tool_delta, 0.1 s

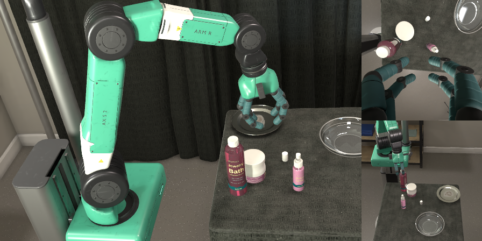R 111 743 996, 15 99 4, 99 -15 4, 34, tips 18 -30 145, 18 20 144, -18 20 144, -18 -20 144. Camera 1001, -9 58 81, 99 15 0

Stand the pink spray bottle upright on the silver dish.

R500512519497501529516t500497501i500513502m500513502r500487502
